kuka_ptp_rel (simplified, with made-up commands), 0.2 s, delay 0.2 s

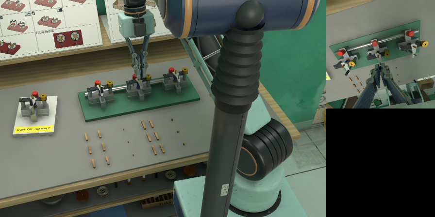R joints -29 44 -23 73 17 81 1, 537 153 132, -25 -2 -97, 7 -100 0, 5. Torso joints 300. Camera -565 379 979, 72 -20 -66, -24 -97 2

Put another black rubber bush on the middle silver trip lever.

PTP_REL {A1 0.02, A2 0.22, A3 0.08, A4 0.22, A5 0.05, A6 -0.44, A7 -0.04}
GRIP(1.9)
